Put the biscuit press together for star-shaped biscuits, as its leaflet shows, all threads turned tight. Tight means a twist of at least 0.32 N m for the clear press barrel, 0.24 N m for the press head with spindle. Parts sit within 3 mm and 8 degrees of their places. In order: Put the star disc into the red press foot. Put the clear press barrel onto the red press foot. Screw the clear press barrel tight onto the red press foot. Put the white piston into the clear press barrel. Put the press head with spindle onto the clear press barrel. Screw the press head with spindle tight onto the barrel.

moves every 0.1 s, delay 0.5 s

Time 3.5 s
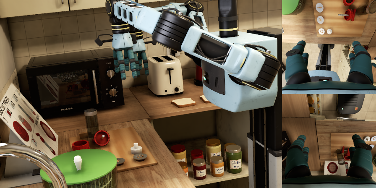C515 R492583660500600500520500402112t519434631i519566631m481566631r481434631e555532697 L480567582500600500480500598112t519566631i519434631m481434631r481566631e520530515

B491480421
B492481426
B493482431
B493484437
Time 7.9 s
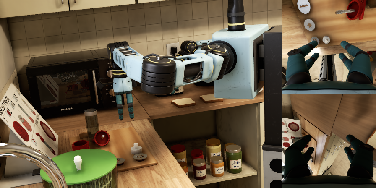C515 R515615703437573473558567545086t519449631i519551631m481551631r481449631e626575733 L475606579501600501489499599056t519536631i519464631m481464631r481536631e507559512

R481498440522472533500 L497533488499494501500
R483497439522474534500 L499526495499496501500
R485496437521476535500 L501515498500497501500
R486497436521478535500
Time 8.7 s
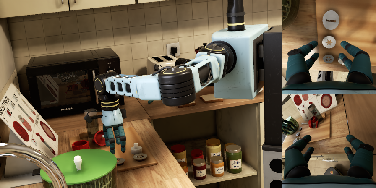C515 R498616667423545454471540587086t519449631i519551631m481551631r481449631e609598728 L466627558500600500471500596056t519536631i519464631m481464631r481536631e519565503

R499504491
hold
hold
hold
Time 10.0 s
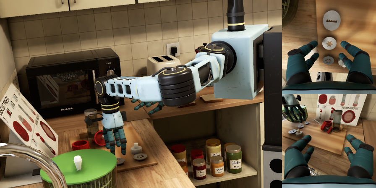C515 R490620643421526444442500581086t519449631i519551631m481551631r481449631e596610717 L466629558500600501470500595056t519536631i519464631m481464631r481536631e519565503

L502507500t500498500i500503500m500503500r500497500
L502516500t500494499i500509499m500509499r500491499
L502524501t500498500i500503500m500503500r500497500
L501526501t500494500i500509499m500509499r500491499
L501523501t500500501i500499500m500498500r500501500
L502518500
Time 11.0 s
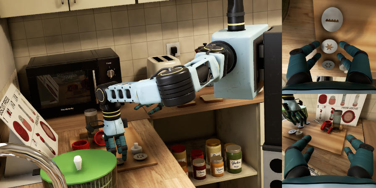C515 R490620644421526444442500582086t519449631i519551631m481551631r481449631e597610717 L467636558500600500470500595043t519531631i519471631m481471631r481529631e519566504

Lt500495499i500504500m500506500r500496500
Lm500510500
Lt500495500i500504501m500506501r500496501
Lt500496500i500504500m500504500r500496500
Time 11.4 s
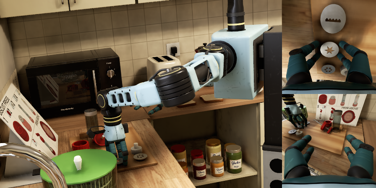C515 R490620644421526444442500582086t519449631i519551631m481551631r481449631e597610717 L467640558500600500470500595047t519532631i519469631m481468631r481531631e518566504

Lt500496500i500505500m500503500r500495500
Lt500498500i500502500m500501500r500498500
Lt500497500i500506499m500507499r500494499
Lt500494498i500511497m500513496r500489497
L501498500t500491498i500514496m500516495r500486496
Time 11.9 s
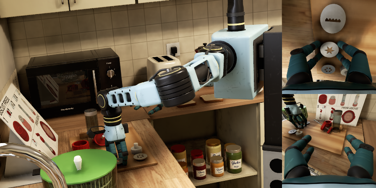C515 R490620644421526444442500582086t519449631i519551631m481551631r481449631e597610717 L467640558500600500470500595039t519528631i519472631m481475631r481528631e518566504

L501488500t500491497r500486496
L501476501500498500500r500486496
L501460501500496500500
L498449503499494500500i500514496m500515495r500485495
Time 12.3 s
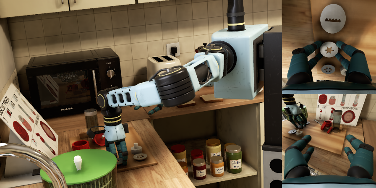C515 R490620644421526444442500582086t519449631i519551631m481551631r481449631e597610717 L467640558500600501470500595033t519525631i519476631m481476631r481525631e518566504

L489447513499492500500
L477453523499491500500
Re499500500 L464468536500491500500e456484529
L456482543500491500500
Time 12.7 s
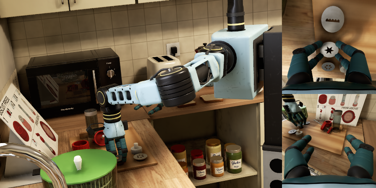C515 R490620644421526444442500581086t519449631i519551631m481551631r481449631e597610717 L467635558500600501469499595030t519523630i519477631m481477631r481524631e519566504

L451492547500491500500
L450496548500491501500
L450498549500491501500
L451500549500491501500
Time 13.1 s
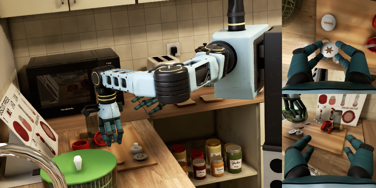C515 R490620644421526444442500582086t519449631i519551631m481551631r481449631e597610717 L462620562500600500460500592030t519523630i519477631m481477631r481524631e516564505

L454504547500491501500
L458510542500492502500
L469520532500493502500
L479527521501494502500
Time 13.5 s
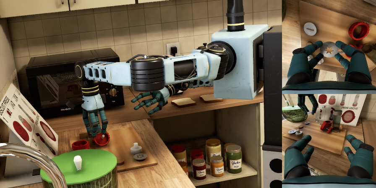C515 R490620644421526444442500582086t519449631i519551631m481551631r481449631e597610717 L447617577501600500452501588030t519523630i519477631m481477631r481524631e501558519

L490527511501495502500
L496523504
L500515501500498501500
L501508500
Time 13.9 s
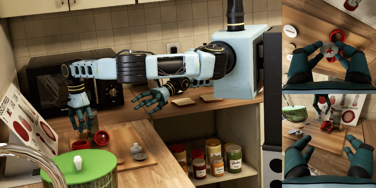C515 R490620644421526444442500582086t519449631i519551631m481551631r481449631e597610717 L433619592502600500444501583030t519523630i519477631m481477631r481524631e489557538

hold
L501500500500500501500
hold
hold
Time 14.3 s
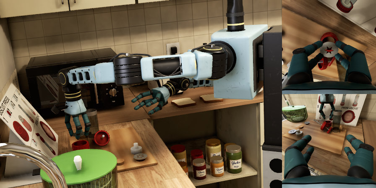C515 R490620644421526444442500582086t519449631i519551631m481551631r481449631e597610717 L429627596501600500439500579030t519523630i519477631m481477631r481524631e486560546

hold
L501504500
L501509500
L501513500
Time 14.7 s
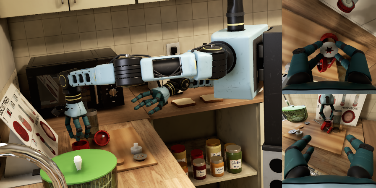C515 R490620644421526444442500582086t519449631i519551631m481551631r481449631e597610717 L429628596500600500439500579030t519523630i519477631m481477631r481524631e486561547

L501513500
L502510500
hold
hold
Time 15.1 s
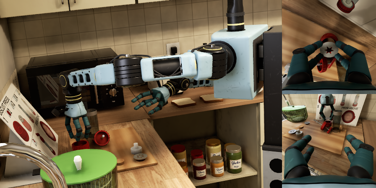C515 R490620644421526444442500582086t519449631i519551631m481551631r481449631e597610717 L429629596500600500439500579030t519523630i519477631m481477631r481524631e486561547

hold
hold
hold
L501499500t500496499i500507498m500508498r500493498
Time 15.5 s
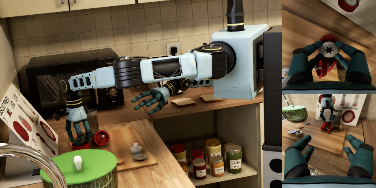C515 R490620644421526444442500582086t519449631i519551631m481551631r481449631e597610717 L429633596500600500439500579030t519523630i519477631m481477631r481524631e486563547

Lt500499500i500499500m500499500r500499500
Lt500502500i500498500m500498500r500502500
Lt500504500i500496500m500496500r500504500
Lt500510500i500490500m500490500r500510500
Lt499511500i500489500m500488500r500510500
Lt499507500i500493500m500492500r500507500
Lr500503500
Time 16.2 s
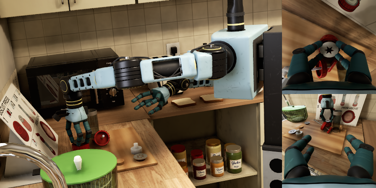C515 R490620644421526444442500582086t519449631i519551631m481551631r481449631e597610717 L429633596500600500439500579032t519524630i519476631m481477631r481525631e486563547

hold
hold
hold
L502498500
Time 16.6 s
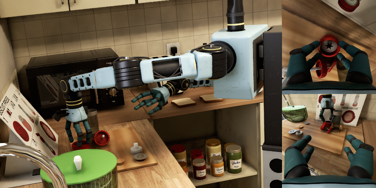C515 R490620644421526444442500582086t519449631i519551631m481551631r481449631e597610717 L429633596500600500439500579049t519533630i519468631m481468631r481532631e486563547

L502492500500497500500
L501481500500492500500
L501466501500483500500e500483502
Re498497502 L502450502500473500500e501478501
L505442511500464500500
L510442524500458500500
L515450539500456499500
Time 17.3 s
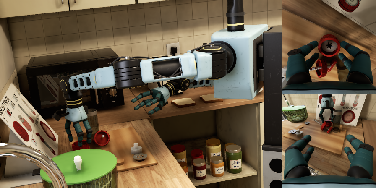C515 R490620644421526444442500581086t519449631i519551631m481551631r481449631e597610717 L429632596500600500438500578054t518535630i519465631m481465631r481535631e486563547

L519461550499456499500
L520471553500459499500
L518478549500464500500
L515487539500471500500
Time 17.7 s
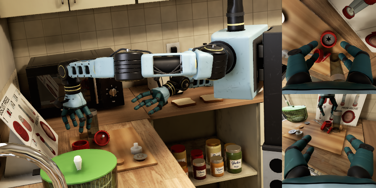C515 R490620644421526444442500581086t519449631i519551631m481551631r481449631e597610718 L429617598500600501418499557054t518536630i519465631m481465631r481535631e487557546

L511498526500478500500
L507504515500485500500
hold
hold
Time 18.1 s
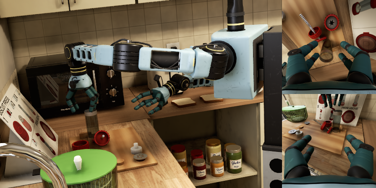C515 R490620644421526444442500582086t519449631i519551631m481551631r481449631e597610718 L435605613500600500401500513054t518536630i519465631m481465631r481535631e486551554

hold
hold
hold
hold
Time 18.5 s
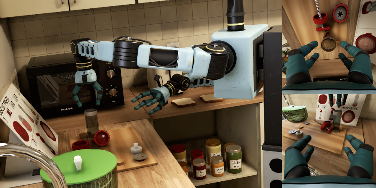C515 R490620644421526444442500582086t519449631i519551631m481551631r481449631e597610718 L438604621500600500401500488054t518536630i519465631m481465631r481535631e486550561

hold
L502500499
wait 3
L501507499r500499500
L501515499t500496501i500506500m500506500r500494500
L501521499t500498500i500502500m500502500r500498500
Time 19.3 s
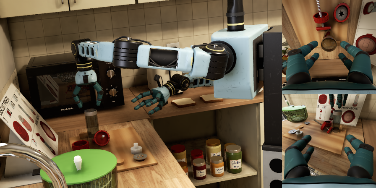C515 R490620644421526444442500582086t519449631i519551631m481551631r481449631e597610718 L438604621500600500401500487054t518536630i519465631m481465631r481535631e486550561

L501522500t500495500i500508499m500508499r500492499
L501520500t501500500i500499500m500499500r500501500
L501516500t500501500
L501510500
hold
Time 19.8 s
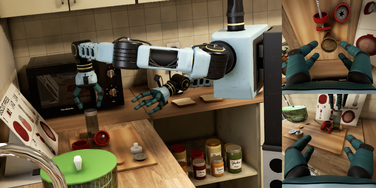C515 R490620644421526444442500582086t519449631i519551631m481551631r481449631e597610718 L438606621500600500401500487053t518535631i519466631m481466631r481534631e486551561

hold
hold
L502499499
hold
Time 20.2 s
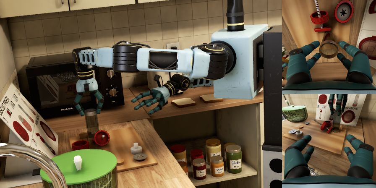C515 R490620644421526444442500582086t519449631i519551631m481551631r481449631e597610718 L438613621500600500401500487047t519532631i519469631m481468631r481531631e485553561

hold
hold
Lt500488500i500512500m500512500r500488500
hold
Lt500488500i500512500m500512500r500488500
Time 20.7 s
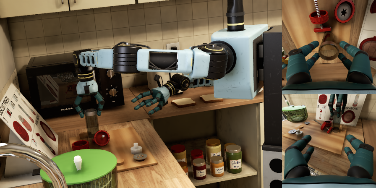C515 R490620644421526444442500582086t519449631i519551631m481551631r481449631e597610718 L438615621500600500401500487050t518533631i519467631m481467631r481533631e485554561

Lt500499499i500503499m500503499r500497499
Lt500496498i500509497m500509497r500491497
Lt500492497i500516495m500516495r500484495
L501494500500497500500t500490497i500517494m500517494r500483494
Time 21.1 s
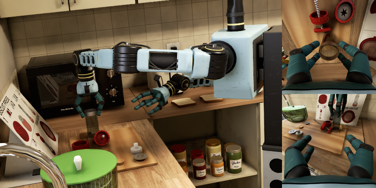C515 R490620644421526444442500582086t519449631i519551631m481551631r481449631e597610718 L438614621500600500401500487039t518528631i519472631m481472631r481528631e485554560

L501485500500491500500i500516495m500516495r500482494
L501475500500479500500
L501470499500466500500i500516495m500516495r500482494e503484504
L500469495500455500500r500481494
L498473488500449500500
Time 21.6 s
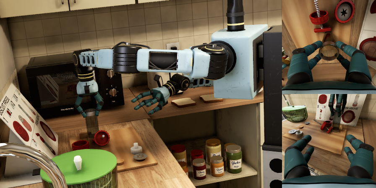C515 R490620644421526444442500582086t519449631i519551631m481551631r481449631e597610718 L438614621500600500401500487031t518524630i519477631m481476631r481525631e485554560

L495480480500446500500
L493489473500445500500
L491495470500445500500
L491498469500445500500
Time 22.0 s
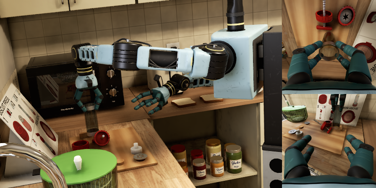C515 R490620644421526444442500581086t519449631i519551631m481551631r481449631e597610718 L438607621500600500407500463030t519523630i519477630m481476630r481524631e486551561

L491499469500446500500
L491499469500446500500
L491499468500446500500
L491499468500446500500
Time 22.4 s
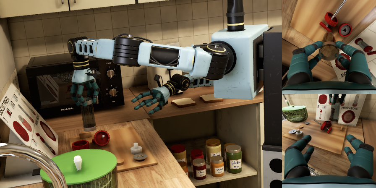C515 R490620644421526444442500581086t519449631i519551631m481551631r481449631e597610718 L436602615500600500444500417030t519523630i519477630m481476630r481524631e487547558

L493501472500450500500
L495506479500457500500
L498507487500469500500e501500496
L499506494500482500500
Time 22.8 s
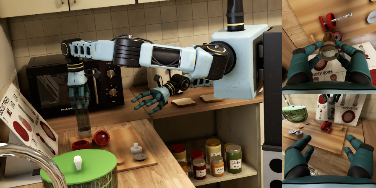C515 R490620644421526444442500581086t519449631i519551631m481551631r481449631e597610718 L432601605500600500500500400030t519523630i519477630m481476630r481524631e487547552

L501502499500492500500
hold
hold
hold
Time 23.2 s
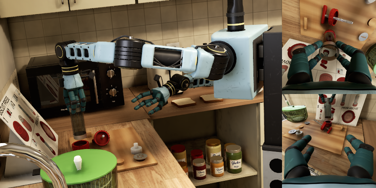C515 R490620644421526444442500581086t519449631i519551631m481551631r481449631e597610718 L429603597500600500552500414030t519523630i519477630m481476630r481524631e488548548

hold
hold
L498502497503500496500
L494505495506500491500
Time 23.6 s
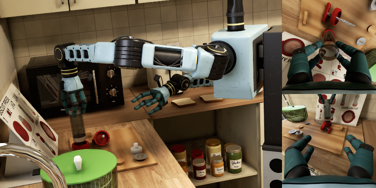C515 R490620644421526444442500582086t519449631i519551631m481551631r481449631e597610718 L429604596500600500561500421030t519523630i519477630m481476630r481524631e488548547

L491507492508500488500
L490507492508500489500
L494506494
L497505497
L498504497
L498502497
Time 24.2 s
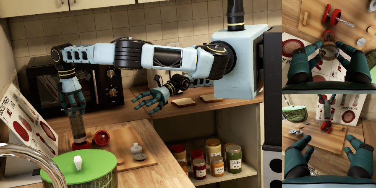C515 R490620644421526444442500582086t519449631i519551631m481551631r481449631e597610718 L428605595506600504561499421030t519523630i519477630m481476630r481524631e488549549

L502501500497500504500
L507502505494500508500
L513502508492500511500
L516503510492500512500
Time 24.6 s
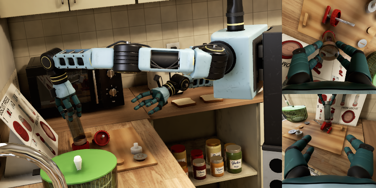C515 R490620644421526444442500582086t519449631i519551631m481551631r481449631e597610718 L425607594514599509561498421030t519523630i519477630m481476630r481524631e486552554

L513502508494500509500
hold
hold
hold
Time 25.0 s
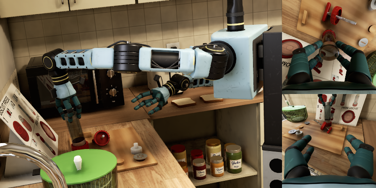C515 R490620644421526444442500581086t519449631i519551631m481551631r481449631e597610718 L425608594510599506561499421030t519523630i519477630m481476630r481524631e486552553

hold
hold
L502504500500501500500
L502508500500505500500
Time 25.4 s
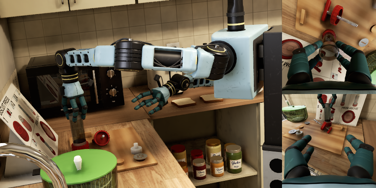C515 R490620644421526444442500581086t519449631i519551631m481551631r481449631e597610718 L428609596500600499561500421030t519523630i519477630m481476630r481524631e488549547

L502508500500522500500
L502508499500542499500
L501508499499559499500
L501508498499567499500
L501508498499571500500
L501508497500572500500e500504497
